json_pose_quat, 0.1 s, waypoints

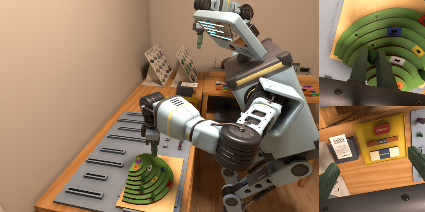R 351 -251 395, 0 0 -100, 0 100 0, 110. L 466 397 108, 0 0 -100, -17 99 -1, 15. Base. Camera 288 1016 635, 21 -86 -46, -97 -23 -2
{"right": {"position": [0.351, -0.251, 0.395], "rotation": [0.000, 0.000, -1.000, 0.000], "gripper": 0.110}, "left": {"position": [0.466, 0.397, 0.108], "rotation": [0.001, -0.085, 0.996, -0.003], "gripper": 0.015}, "base": [0.000, 0.000, 0.000]}

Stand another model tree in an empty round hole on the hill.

{"right": {"position": [0.352, -0.251, 0.395], "rotation": [-0.001, 0.000, -1.000, 0.000]}, "left": {"position": [0.467, 0.400, 0.094], "rotation": [0.000, -0.085, 0.996, 0.001], "gripper": 0.012}}
